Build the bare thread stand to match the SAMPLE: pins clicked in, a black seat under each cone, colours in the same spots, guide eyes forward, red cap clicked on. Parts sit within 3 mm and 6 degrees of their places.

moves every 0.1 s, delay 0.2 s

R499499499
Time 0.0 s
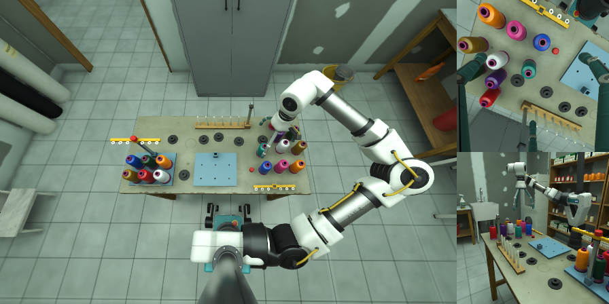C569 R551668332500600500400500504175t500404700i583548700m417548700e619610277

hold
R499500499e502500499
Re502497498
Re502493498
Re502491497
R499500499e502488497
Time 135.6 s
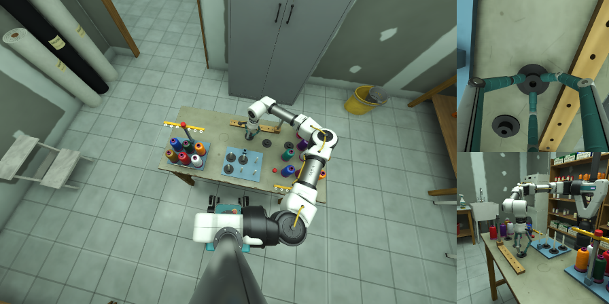C569 R539753382500600500545500589027t500480699i518511699m484510699e600656322

R498460496m521486491
R497448490t500517494i478485491
R495441481t500518494i477485490m522485490e512471491
R491445468e515471488
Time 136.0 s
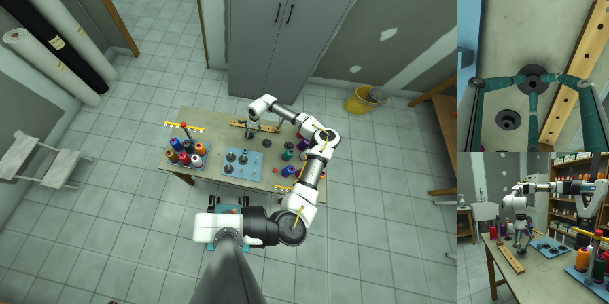C569 R538744381500600500545500589027t500481699i517511699m484510699e602651321

R487456454499501500500t500519494i476485490m523485490
R485469443i476484490m523484490
R483477437
R483482433
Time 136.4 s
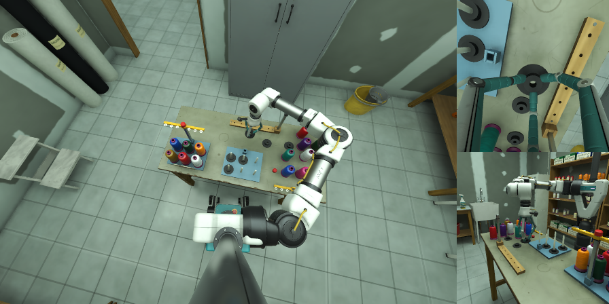C569 R535727370500600501545500589026t500481698i517511699m484510699e607642317

R482483432e510490490
R481484432e508487492
R481484432
R482486434
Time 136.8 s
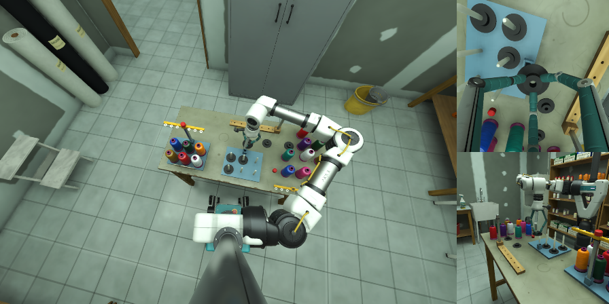C569 R529721348500600501546500589026t500481699i517510699m484510699e611638313

R483488437
R485495445
R488504455
R491511469
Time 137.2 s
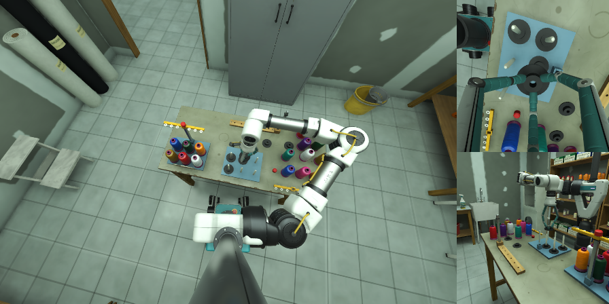C569 R523717324500600500546500589026t500481699i517510699m484510699e610635313

R495513483
R497511492e500504500
hold
hold
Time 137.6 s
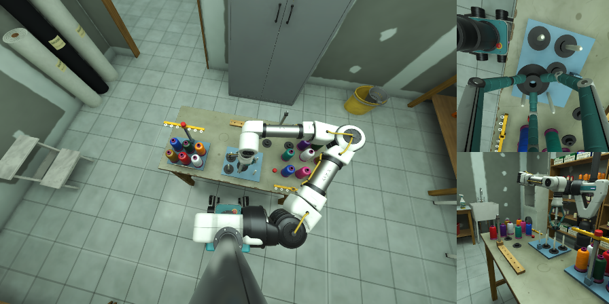C569 R521721316500600500546500589026t500481699i517510699m484510699e608636315

hold
hold
Rm522483490
hold
R499502499
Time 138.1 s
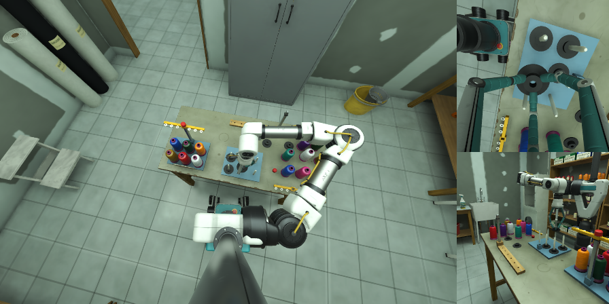C569 R521722316500600500546500589026t500481699i517510699m484510699e608636315

R499506500
R499511500
R499514500
R499519499
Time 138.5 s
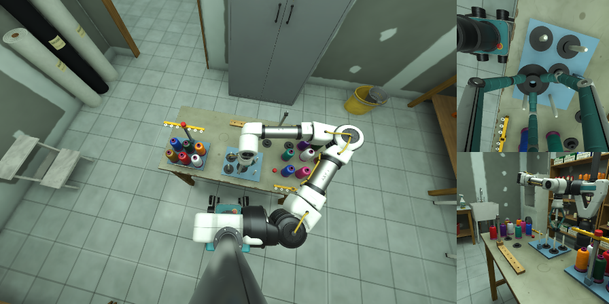C569 R521723316500600500546501589026t500481699i517510699m484510699e608637316

R500526499i477483490
R500535499
R499543499
R499545499e497523504
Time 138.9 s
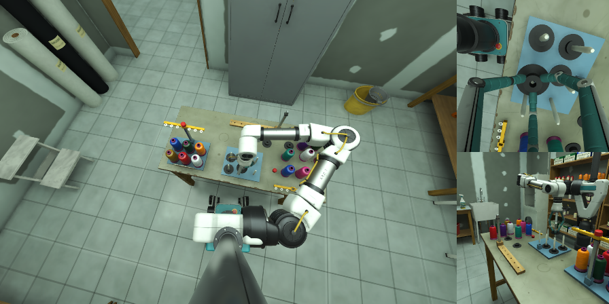C569 R521730316500600499546501589026t500480699i517510699m484510699e608642317

R499541499
R499532499t500510497i488491495m512491495
R499522499t500501500i500500501m500500501
R499514499t500499500i501501500m499501500
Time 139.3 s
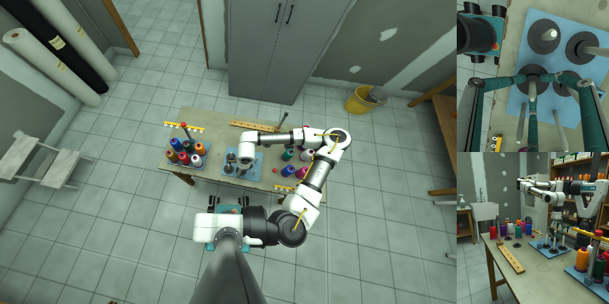C569 R521745316500600499546501589027t500480699i517510699m484510699e606650318

Rt500499500i501501500m499501500
Rt500498499i501501499m499501499
Rt500498500i502501500m498501500
Rt500495500i504502500m495503500
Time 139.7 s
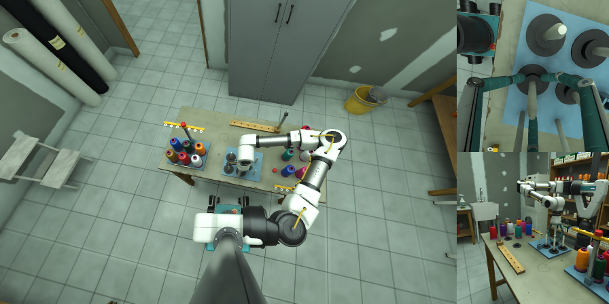C569 R521750316500600499546501589031t500478699i519511699m482511699e606652319

Rt500496501m495502500
R499498499
R499492499
R499484499
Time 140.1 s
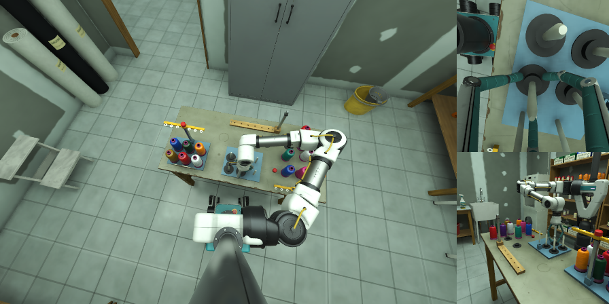C569 R521750316500600500546501589041t500473699i523513699m477513699e606652319

R499470499
R499459499
R499448499
R499443499e509467490
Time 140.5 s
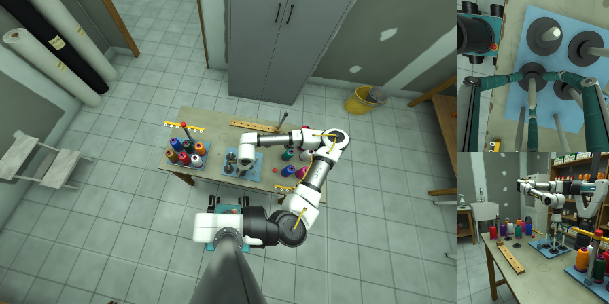C569 R521742316500600500546500589041t500473699i523513699m477513699e607647318

R500445501e507470490
R501453505t500499500i501501500m499501500e506475489
R504468514
R508484524
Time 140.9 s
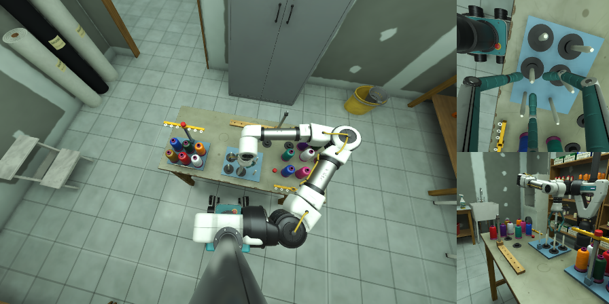C569 R522722318500600500546500589043t500472699i524514699m476514699e609638315

R514499535i501500500
R521508543
R530514548
R536516548
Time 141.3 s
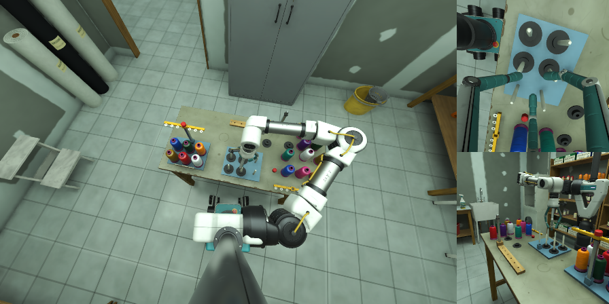C569 R527722330500600499546501589044t500472699i524514699m476514699e612638313

R541517547
R543516545e520510482
R545517543e518510483
R547516542502500499500e516509484
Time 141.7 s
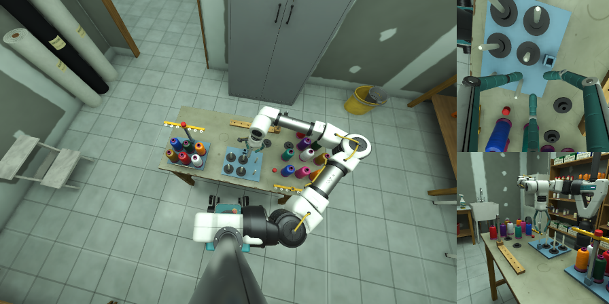C569 R541728346500600499546501589044t500472699i525514699m476514699e619642307

R548516540e513508486
R549517538e511508488
R546518534e509510490
R541520530
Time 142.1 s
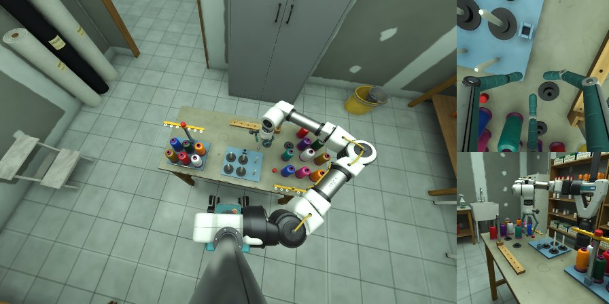C569 R556733358500600500546500589044t500472699i525514699m476514699e623645302

R531522522
R521523514
R510520507
R504515503
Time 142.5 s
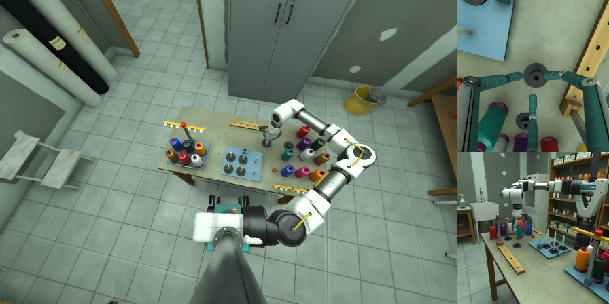C569 R568742367500600500546500589044t500472699i525514699m476514699e624650301

hold
hold
R499500499
hold
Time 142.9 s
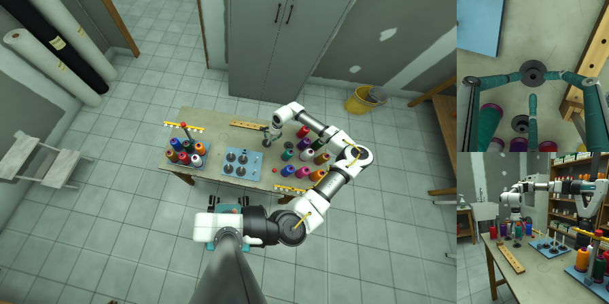C569 R569746368500600500546500589044t500472699i525514699m476514699e624651301

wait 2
R498504499
R498509500
R497516500499500500500
R498519500
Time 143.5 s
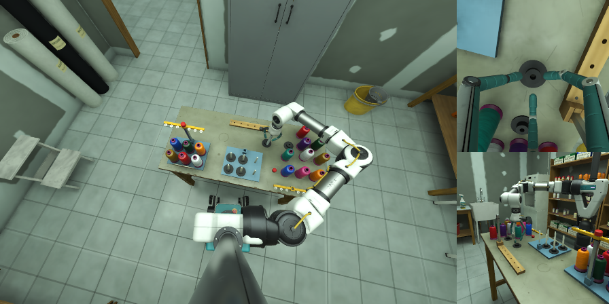C569 R569748368500600500546500589044t500472699i525514699m476514699e624652302

R498516499
R499512499t500503500i498499500m502499500
R499506499t500505500i496498500m504498500
R499503499
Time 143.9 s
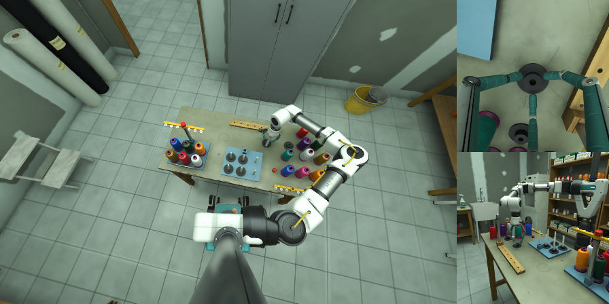C569 R568753368500600499546501589043t500472699i524514699m476514699e623655303

Rt500505500i496498500m503498500
Rt500505500i496498500m503498500
Rt500505500i496498500m503498500
Rt500505500i496498500m503498500
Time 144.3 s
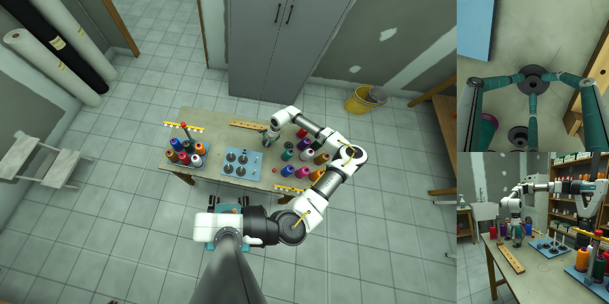C569 R569754368500600499546500589032t500479699i519511699m480512699e622655303

Rt500503499i496497499m503498499
Rt500511496i487492495m513492495
R499495499t500518493i477486490m523487491
R499488499t500520493i474484489m525486490
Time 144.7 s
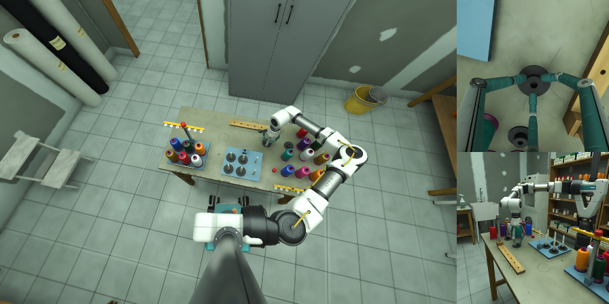C569 R568754368500600499546500589028t500481699i518511699m482511699e623655303

R498476497m525486490
R497464493
R495455483m525487490
R492451470e514481482
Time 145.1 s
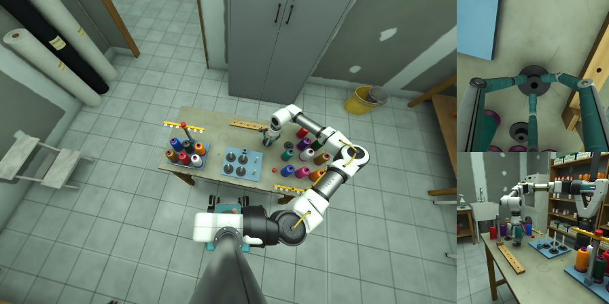C569 R568748367500600500546500589026t500483698i518511699m482510699e623653302

R489455457e516482478
R486463447e517485475
R484470441e516489474
R482474439
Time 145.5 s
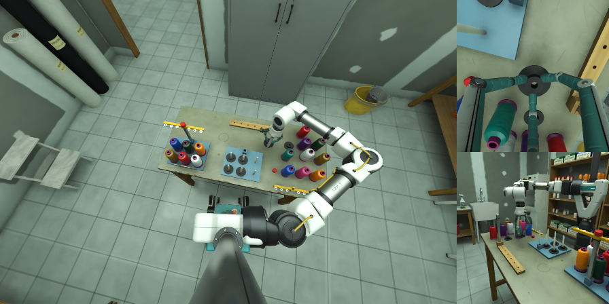C569 R564731352500600500546500589026t500483698i518511699m483510699e628645294

R479476439
R476478440
R472477442
R468477445499501500500t500518494i474483489m526488490
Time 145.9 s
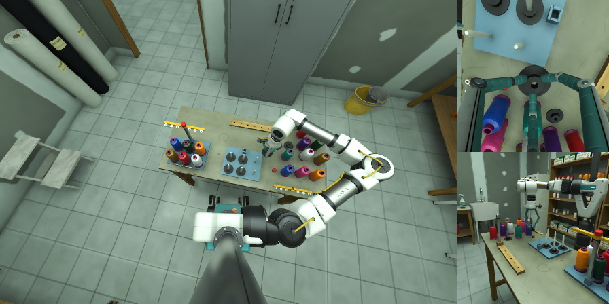C569 R558725335500600500546500589026t500483698i518511699m483510699e632644288

R465479451e495489507
R464483460e490488515
R468493470e487490518
R474504478
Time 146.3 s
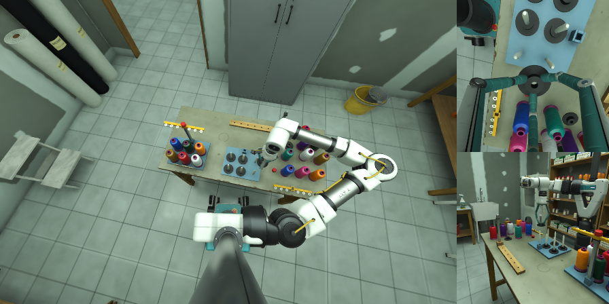C569 R546717317500600500546500589026t500483698i518511699m483511698e630640290

R482512486
R490514492
R496511496
R498506498
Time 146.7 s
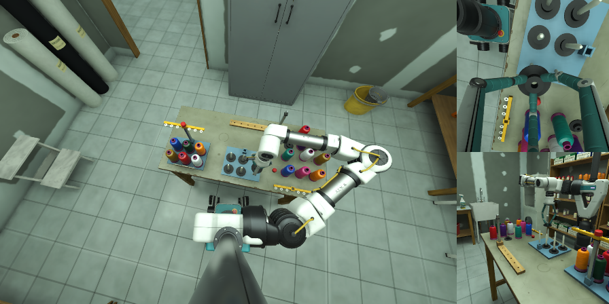C569 R541721313500600500546500589026t500483698i518511699m483511698e626639297

hold
hold
Ri474485489m525488490
hold
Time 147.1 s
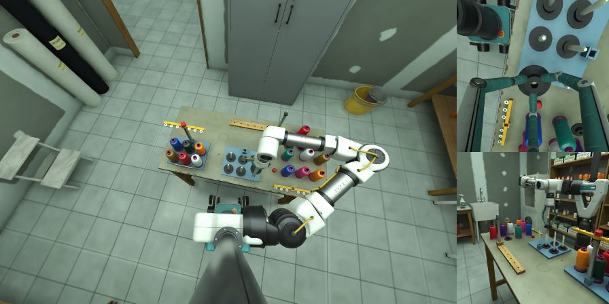C569 R540722312500600499546500589026t500483698i518511699m483511698e626640297

hold
R499503498
R499508496
R499513496
R498516497
R498522499
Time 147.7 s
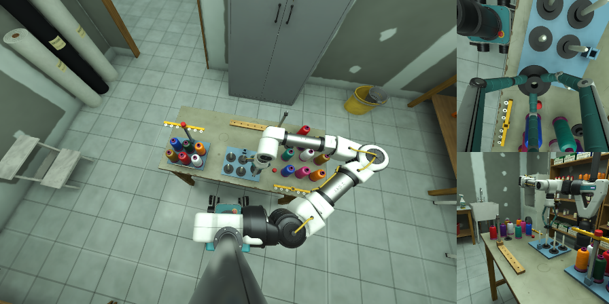C569 R540724312500600499546500589026t500483698i518511699m483511698e626641297

R499529499
R499539499e501516502
R499545499
R499543499
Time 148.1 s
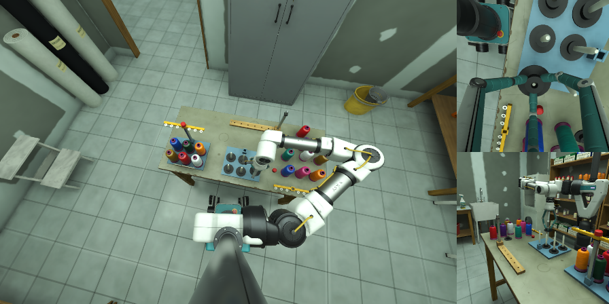C569 R540734312500600499546501589026t500483698i518511699m483511698e626646299

R499537499t500513496i480488492m519491493
R499527499t500504499i493496498m507497498
R499518499t500499500i501500500m499500500
R499509499t500499500i501501500m499501500
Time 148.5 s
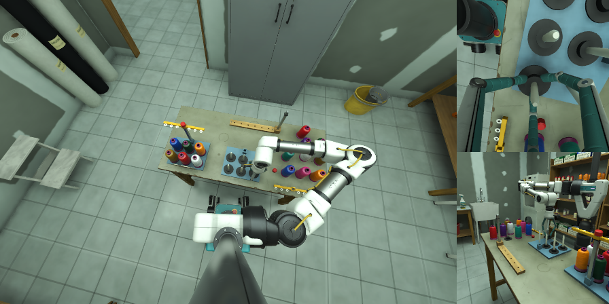C569 R540747311500600499546501589027t500483698i518511699m483511699e624651301

Rt500499500i501501500m499501500
Rt500498500i502501500m499501500
Rt500494500i504502500m496502500
Rt500493500i505503500m495502500
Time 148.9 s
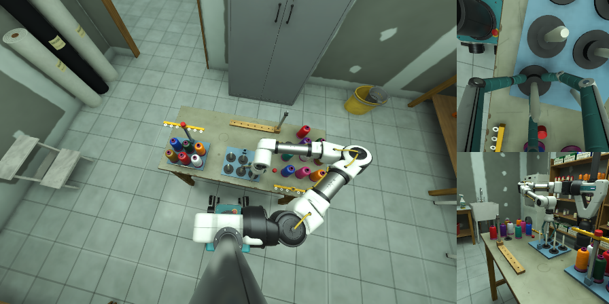C569 R540750311500600499546500589032t500480699i520512699m481512699e624653301

Ri505503500m497501500
R499496500i504502500
R499489500t500499501m500500501
R499477499i500499501
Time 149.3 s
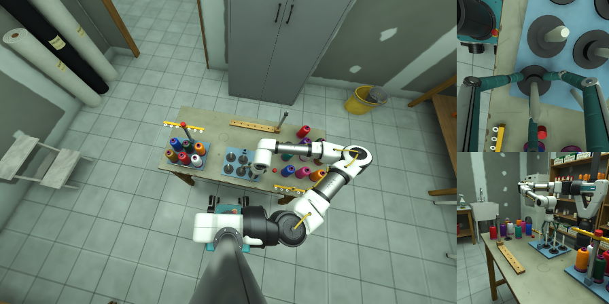C569 R540750311500600500546500589043t500473699i525515699m477514699e624653301

R499464499i498498500
R499452499e507477489
R498444499i498499500e506473489
R501444501500501500500e509473485
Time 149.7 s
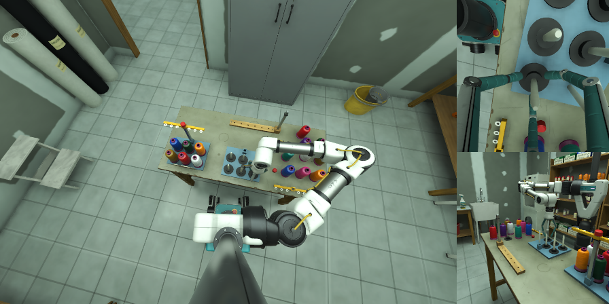C569 R540740311500600500546500589043t500472700i525514699m476514700e626648299

R506450505500503500500
R517461513500506500500t500499500i501501500m499501500
R530473523500510500500
R541485532500514500500
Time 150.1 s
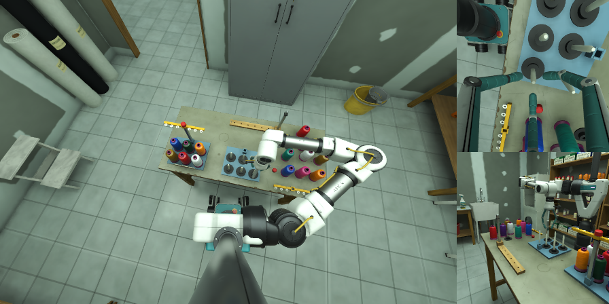C569 R543723314500600500549500587042t500472700i524514700m476514700e629641295

R548495537500517499500
R550500540500518499500
R551503540500518499500
R552504541500518499500
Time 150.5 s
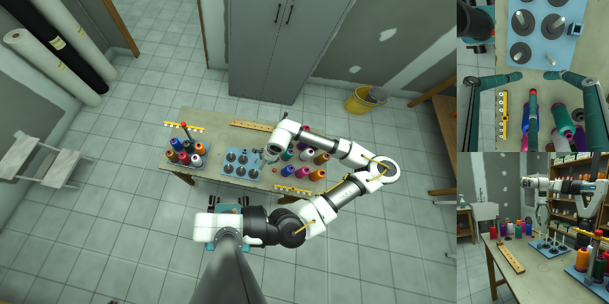C569 R556720324499600500562500579045t500472700i525514700m476514700e635643283

R552504540501518499500
R552504541501518499500e507504487
R551503540501518499500e504502492
R551503540501518499500e502501496
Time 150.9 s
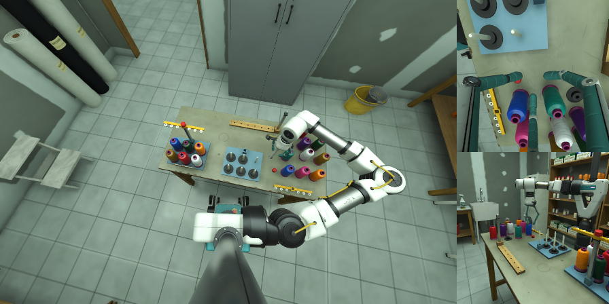C569 R574722338500600499577501564045t500472700i525514700m476514700e638645277

R551504540501518499500e500502500
R550509539501517499500e498503505
R546518537501516500500
R538530531501513500500
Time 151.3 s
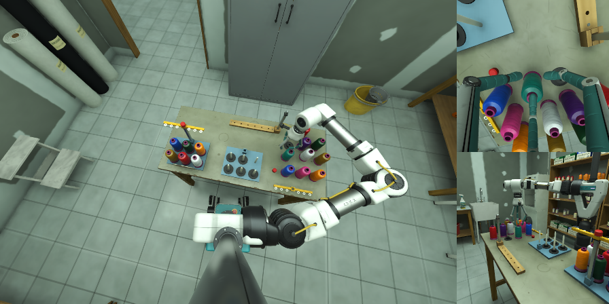C569 R592723351500600499589501546045t500472700i525514700m476514700e638645276

R529540522501510499500
R518542513501506499500
R509539507
R503531503501502499500
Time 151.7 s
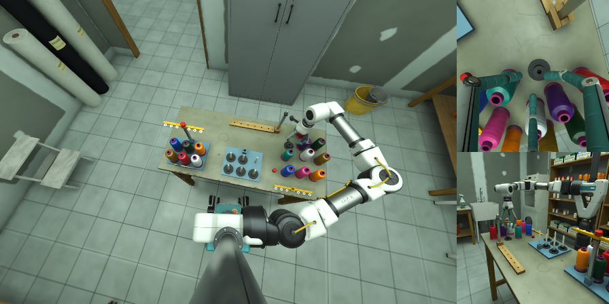C569 R605736362500600499595501531045t500472700i525514700m476514700e636648280

R501521501
R500512499
R499505499501500500500
hold
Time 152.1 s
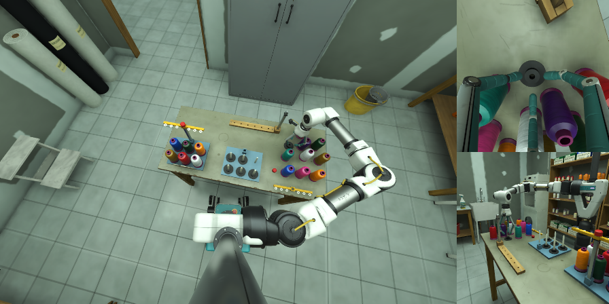C569 R606745363500600500596500530045t500472700i525514700m476514700e636651281

hold
hold
R499503498
R499509498
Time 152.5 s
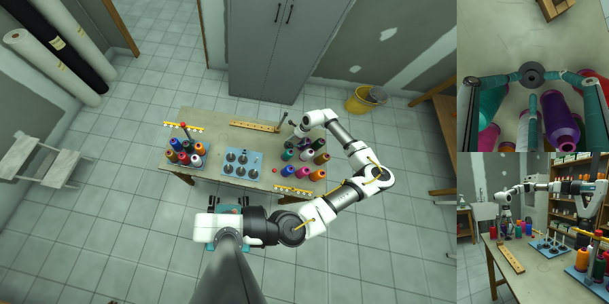C569 R606745363500600500595500530045t500472700i525514700m476514700e636651281

R499515498
R498518498500499500500
R498515498e498503504
R498511498t500504500i497498500m503498500
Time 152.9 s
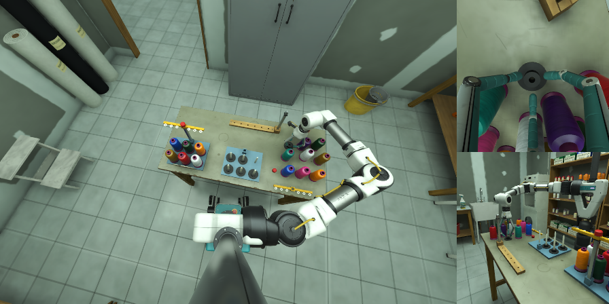C569 R606751363500600500595500530045t500472700i525514700m476514700e636653282

R499506499t500506500i495497500m505497500
R499503499t500506500
Rt500506500i495497500m505497500
Rt500506500i495497500m505497500
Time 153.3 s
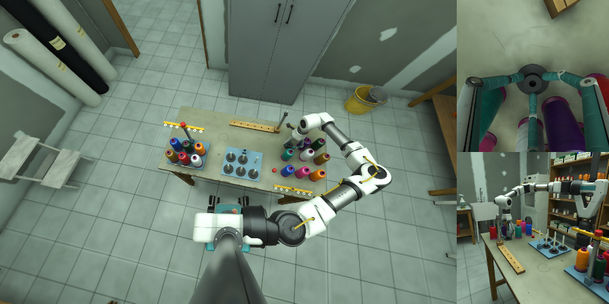C569 R606754363500600500595500531034t500477700i521512700m480512700e635653283

Rt500506500m505497500
Rt500505498i495497498m506496498
Rt500512495i485491494m516491493
R499499499t500519493i475486490m525485489
R499495499t500521492i474485489m527484488
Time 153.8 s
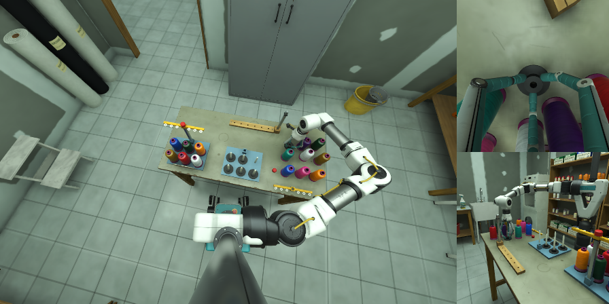C569 R606754363500600500595500531029t500481700i519511700m482511700e635653283

R498487499t500520493i474486489
R497475499
R494461499500501500500t500519494i474486489m526483489
R487455499
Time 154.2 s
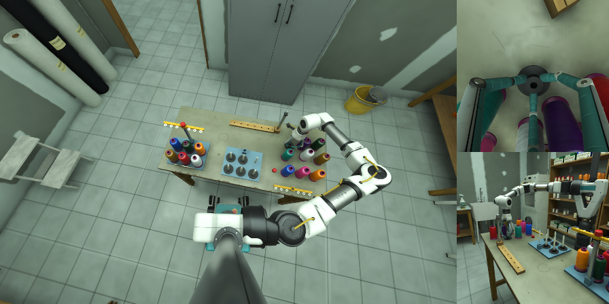C569 R606751363500600500595500531026t500482698i518510699m483511699e635653282

R477456498500502500500
R465464496499503500500
R452473492499505500500e493489513
R443478486500506499500
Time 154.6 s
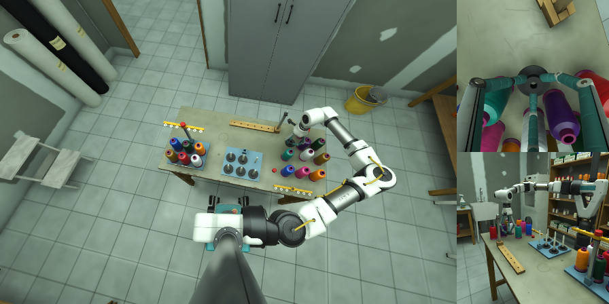C569 R599737362500600500596500529026t500482698i517510699m483511699e635649282

R438481478500507499500i473487490
R438481472500507500500
R440482467499508501500
R442482464499508501500
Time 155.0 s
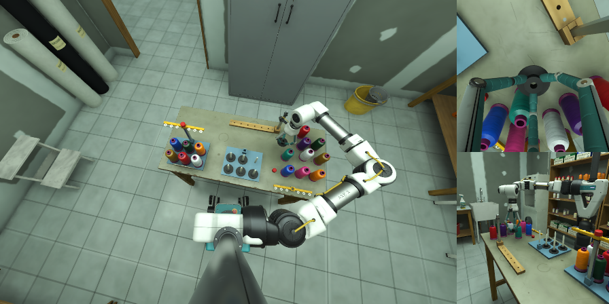C569 R582731358501600500598499522026t500482698i517510699m483511699e633646287

R443481461500507500500e493490511
R446482460500507500500e493489512
R449484460499507500500e491489513
R456487464499506501500e489493513
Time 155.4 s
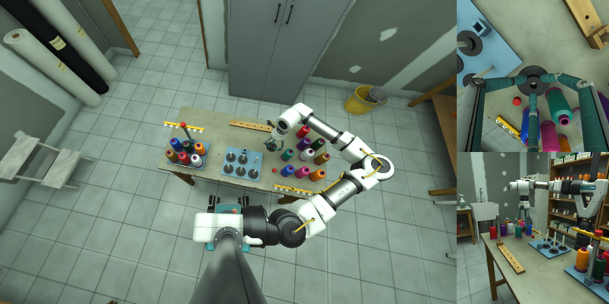C569 R561724345501600501599499513026t500482698i517510699m482511700e630642291

R463491469499505500500e492494512
R472496477e493496510
R481501484500503500500
R489503491
